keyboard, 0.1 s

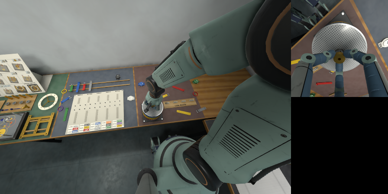R 47 575 238, 0 100 0, -50 -1 87, 20, tips 0 -18 146, 16 9 146, -16 8 146. Base. Head -6 63. Camera 1510, 0 89 46, 100 0 0

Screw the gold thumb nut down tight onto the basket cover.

> r1 e12 x15
